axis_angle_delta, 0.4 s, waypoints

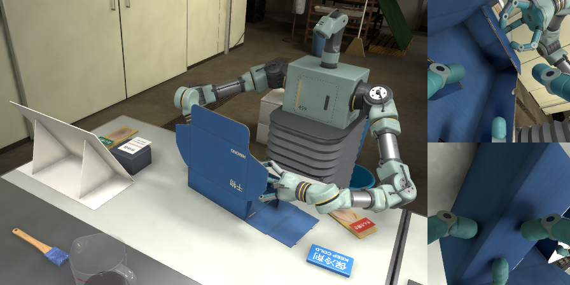R 520 -189 85, 5 52 -85, 8 85 53, 48, tips 0 -32 132, 27 17 132, -27 17 132. L 528 29 109, -10 -97 -21, -2 -20 98, 80, tips 0 48 147, 41 -24 147, -42 -24 147. Base. Camera 1426 500 803, -70 -52 -49, -61 79 4

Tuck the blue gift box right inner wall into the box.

right position: 0.0 0.2 -4.0; rotation: -0.99 0.10 0.00 19.5; gripper: 4.8; thumb: 0.0 0.0 0.1; index: 0.0 -0.1 0.1; middle: -0.1 -0.2 0.1
left position: 0.3 -0.2 -1.1; rotation: -0.26 -0.08 0.96 0.8; gripper: 9.3; thumb: 0.0 0.0 0.0; index: 0.7 -1.4 -0.1; middle: -0.1 -0.8 -0.1
base: 0.0 0.0 0.0
